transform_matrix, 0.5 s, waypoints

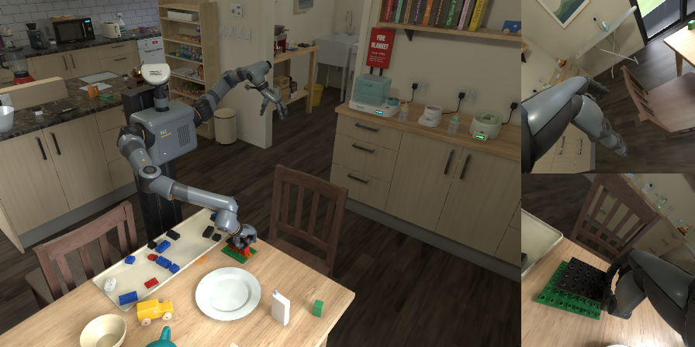R 684 -120 64, 0 1 -100, 15 99 1, 5, tips 17 31 108, 25 61 109, 6 44 75, -13 40 66. L 433 379 432, 1 0 -100, -97 -26 -1, 96, tips 17 13 122, 29 -106 123, 6 -107 125, -18 -107 121. Base. Camera 1450 -943 1106, -54 66 -52, 77 64 0
right matrix: -0.989 0.147 -0.004 0.684 0.147 0.989 0.007 -0.120 0.005 0.007 -1.000 0.064; gripper: 0.005; thumb: 0.017 0.031 0.108; index: 0.025 0.061 0.109; middle: 0.006 0.044 0.075; ring: -0.013 0.040 0.066
left matrix: 0.255 -0.967 0.009 0.433 -0.967 -0.255 0.002 0.379 0.000 -0.009 -1.000 0.432; gripper: 0.096; thumb: 0.017 0.013 0.122; index: 0.029 -0.106 0.123; middle: 0.006 -0.107 0.125; ring: -0.018 -0.107 0.121
base: 0.000 0.000 0.000

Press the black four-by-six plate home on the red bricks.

right matrix: -0.989 0.148 -0.002 0.683 0.148 0.989 0.007 -0.120 0.003 0.007 -1.000 0.039; ring: -0.013 0.040 0.067
left matrix: 0.255 -0.967 0.010 0.432 -0.967 -0.255 0.002 0.378 0.000 -0.010 -1.000 0.432
base: 0.000 0.000 -0.001
